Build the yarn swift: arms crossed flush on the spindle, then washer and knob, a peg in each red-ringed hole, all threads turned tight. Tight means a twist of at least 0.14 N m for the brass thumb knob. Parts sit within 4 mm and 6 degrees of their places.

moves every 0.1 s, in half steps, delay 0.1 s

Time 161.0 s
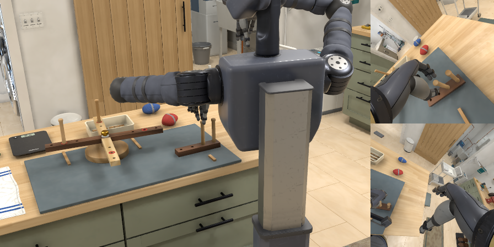C523 R549602703500600500484500599096t515488623i521606624m504606625r487607622l472604602e632572682 L506679696499600499531500405028t515475625i524432625m507432625r490460566l478461560e437627647

L500520500t500494500i500505500
L500512500i500505500m500504500
L500506500t500497500i500505500m500504500
Lt500496500i500505500m500504500
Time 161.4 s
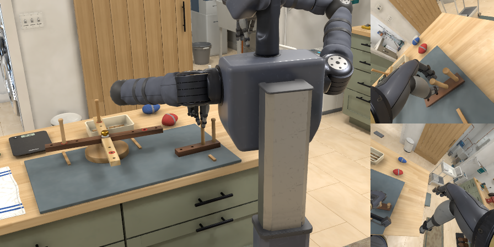C523 R549602703500600500484500599096t515488623i521606624m504606625r487607622l472604602e632572682 L506683696500600500531500405016t515469624i524438625m507437625r490460566l478461560e437630646

Lt500495500i500505500m500504500
Li500505500m500504500
Lt500501500i500500499m500504501
Li500500499m500504500
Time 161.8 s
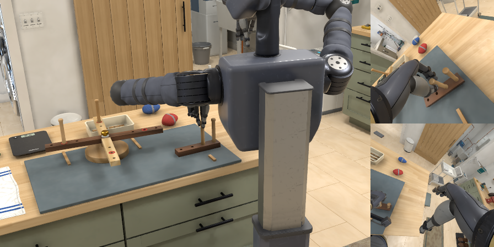C523 R549602703500600500484500599096t515488623i521606624m504606625r487607622l472604602e632572682 L506683696500600500531500405009t515466625i524442626m507442625r490460566l478461560e437630646

Lt501496499i499503499m499500500
Lt501490498i499505500m500501499r500500499l500500499
Lr500500497l501500497
Lt501491497i499506498m500503498
